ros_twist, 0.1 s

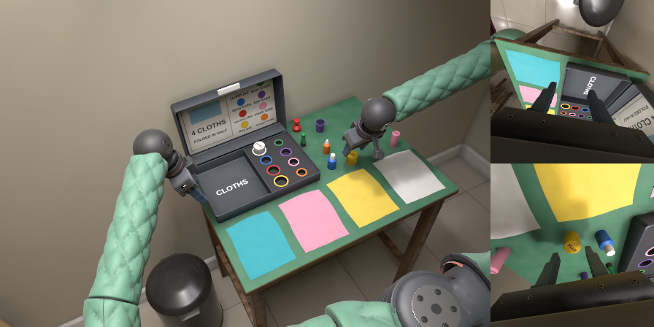R 639 55 60, 34 4 -94, -13 99 0, 48. L 579 553 155, 4 -34 -94, 99 12 0, 59. Camera -104 559 959, 66 -14 -73, -30 -95 -9

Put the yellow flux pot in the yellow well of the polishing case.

right_twist: {linear: {x: 0.004, y: 0.001, z: -0.016}, angular: {x: 0.00, y: 0.00, z: 0.00}}
right_gripper: {position: 0.048}
left_twist: {linear: {x: 0.000, y: 0.000, z: 0.000}, angular: {x: 0.00, y: 0.00, z: 0.00}}
left_gripper: {position: 0.059}
